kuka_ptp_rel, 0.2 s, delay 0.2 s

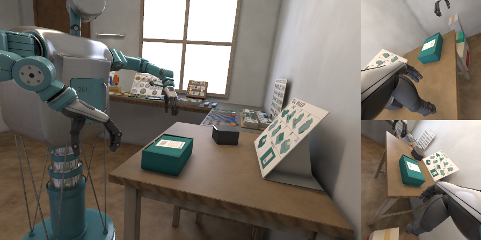R joints 98 90 -100 129 89 -41 -9, 401 -297 933, 4 4 -100, 70 71 6, 72, tips 15 3 125, 22 90 125, 4 91 125. L joints 136 91 -138 129 -91 42 170, 402 302 930, 4 -4 -100, -71 71 -6, 73, tips 15 -3 125, 21 -90 126, 4 -91 125. Torso joints 274. Base. Camera 746 -730 1152, -26 94 -23, 96 28 8

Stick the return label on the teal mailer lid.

R: PTP_REL {A1 0.05, A2 -0.17, A3 0.08, A4 -0.16, A5 0.10, A6 -0.11, A7 0.02}
R: GRIP(72.6)
L: PTP_REL {A1 -0.03, A2 -0.10, A3 -0.04, A4 -0.12, A5 0.10, A6 -0.09, A7 -0.09}
L: GRIP(72.3)
